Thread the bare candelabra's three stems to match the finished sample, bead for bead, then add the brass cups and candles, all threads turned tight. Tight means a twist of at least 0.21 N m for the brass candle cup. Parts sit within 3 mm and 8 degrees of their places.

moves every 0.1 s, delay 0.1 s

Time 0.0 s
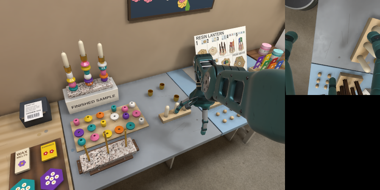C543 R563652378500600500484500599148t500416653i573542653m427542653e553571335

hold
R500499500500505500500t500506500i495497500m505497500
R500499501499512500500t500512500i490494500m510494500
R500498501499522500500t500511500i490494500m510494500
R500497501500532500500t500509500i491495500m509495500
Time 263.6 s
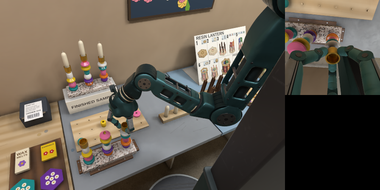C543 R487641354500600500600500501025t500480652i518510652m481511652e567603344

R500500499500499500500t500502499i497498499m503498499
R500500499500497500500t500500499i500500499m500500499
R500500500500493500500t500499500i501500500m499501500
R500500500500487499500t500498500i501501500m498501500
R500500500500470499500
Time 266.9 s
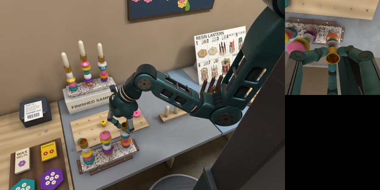C543 R487641354501600500600499501024t500480652i518510652m482511652e567603344

R500500499500496500500t500503499i496498499m504498499
R500500499500493500500t500499500i501500500m499500500
R500500499500487499500t500499500m499501500
R500500500500470499500t500498500i501501500m498501500
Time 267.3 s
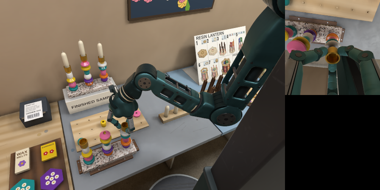C543 R487641354500600500600500508027t500479652i519511653m480511653e566603344

R500500500500453500500
R500500500500445500500i501500499
R499500501500443500500
R499500501499442500500
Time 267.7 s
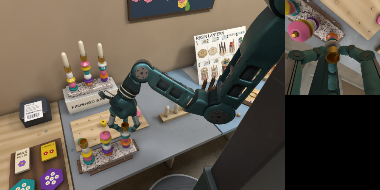C543 R488641354501600501573498568031t500477652i520512652m479512653e559602347

R499499500499446500500
R499499500499466500500
R500500500500487499500t500499500
Ri501500501
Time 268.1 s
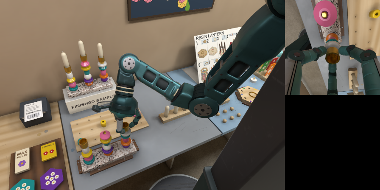C543 R487641354500600500520500598031t500477652i520512652m479512653e551600350

hold
Rt500503500i499499501m503498500
R500500500500502500500t500505500i496498500m505497500
R499500500500504500500i495497500
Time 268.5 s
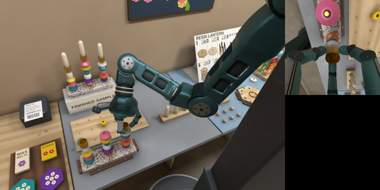C543 R487641354500600501521499598028t500478652i520512653m480511653e551600350

R500500500500507500500t500499500i495497500m501500500
R500500501500513500500t500503498i496498498m506497497
R500501501500530500500t500508496i491495495m512493494
R500501500500547500500t500510496i490494494m513492494
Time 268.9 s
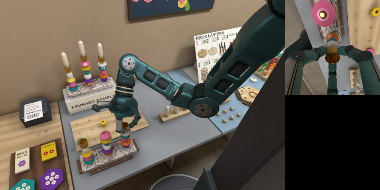C543 R487641354501600501543499590026t500479652i518510653m481511653e554601349

R500500499500556500500t500510496m513492494
R501500500500557501500t500511496i489493494m514491493
R500500500501557501500t500512495i487492493m515491492
R500499499501553500500i486492493m516490492
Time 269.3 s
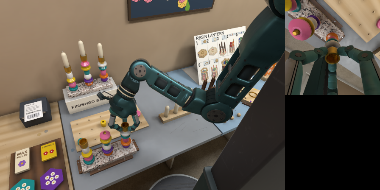C543 R488641354501600500591499540025t500479652i517510652m482511653e565603345

R500499499500534501500m516490492
R500499499500513501500m515490492
hold
Rt500510496i488493494m513491493
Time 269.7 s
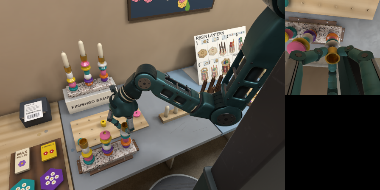C543 R488641354501600500600499501024t500480652i518510652m482510653e567603344

Rt500508497i491494496m510493495
R499499499500499500500t500503499i497498499m504498499
R500500500500497500500t500499500i501500500m499500500
R500500500500493500500t500499500
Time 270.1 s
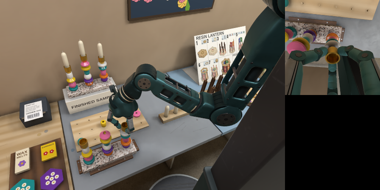C543 R487641354501600500600499503027t500479652i519511653m481511653e567603344

R500500499500486500500t500498500i501501500m499501500
R500500500500469499500t500498500i502501500m498501500
R500500500500451499500i501501499
R500500501500441500500
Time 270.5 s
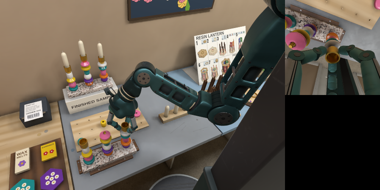C543 R488641354501600501584498554031t500476653i521512652m479512653e563603345

R499500500499443501500
R499500500499463500500m500500499
Rt500499500
R500500500500498500500
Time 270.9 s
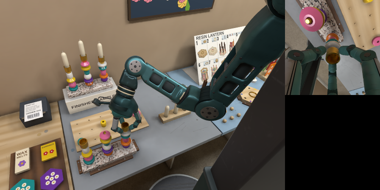C543 R487641354500600501553499585032t500476653i521512652m479512652e556602348

R501500500500500500500
hold
Rt500503500i499499500m502499500
R500500501500502500500t500505500i497498500m504498500
